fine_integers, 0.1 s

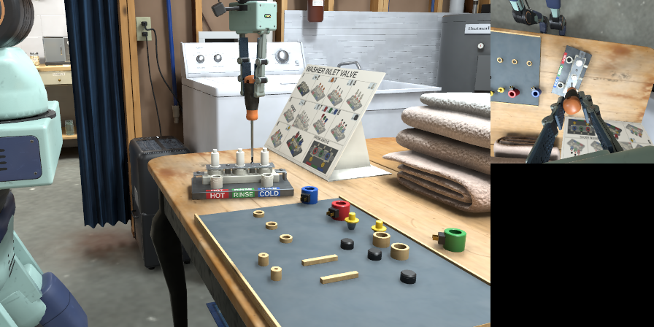R 505 299 1003, 0 1 -100, -41 91 1, 32. Camera 160 -765 1112, 28 93 -25, 96 -29 0
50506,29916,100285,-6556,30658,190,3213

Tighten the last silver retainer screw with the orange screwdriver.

50476,29822,99785,-38,31403,231,20
